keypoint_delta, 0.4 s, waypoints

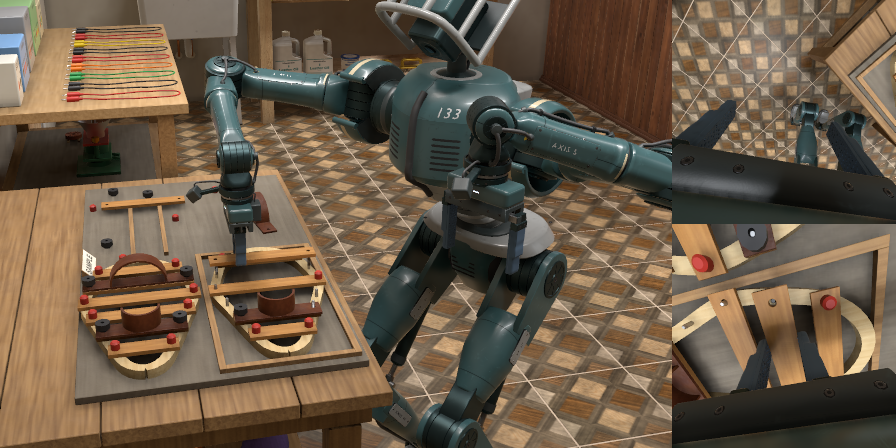R -191 776 1585, 0 100 -1, -22 1 98, 33. L 222 581 1200, 0 100 0, -69 0 72, 110. Base. Camera 855, 0 41 91, 100 0 0

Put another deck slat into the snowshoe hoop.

R500510500493499532507499468 L500500500500500500500500500 B500500500
